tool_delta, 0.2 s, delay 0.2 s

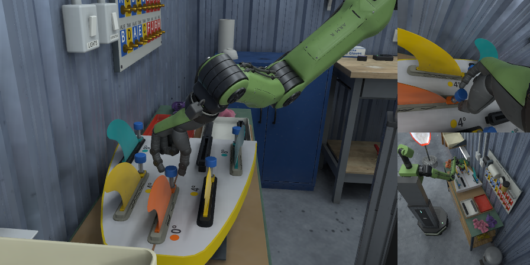R -51 327 641, 0 100 0, -81 0 58, 15, tips 8 27 125, 22 68 126, 7 44 69, -10 41 62. Base. Camera 485, 0 36 93, 100 -1 0

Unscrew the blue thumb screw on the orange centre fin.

R500500500500500500485t508511497i494488498m500500499r500500500
